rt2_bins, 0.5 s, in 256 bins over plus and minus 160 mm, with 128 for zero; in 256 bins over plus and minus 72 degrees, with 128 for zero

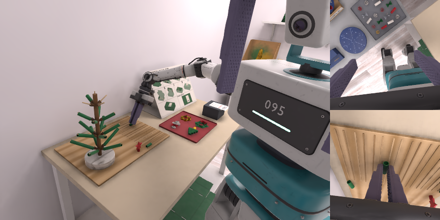R 272 -671 37, 44 24 -87, -48 88 0, 11. L 353 121 502, 0 0 -100, 0 -100 0, 128. Base. Camera 544 249 581, -41 -80 -43, -91 42 8

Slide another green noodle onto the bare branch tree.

0 154 165 195 117 136 129 255 128 128 128 128 128 128 0 128 128 128
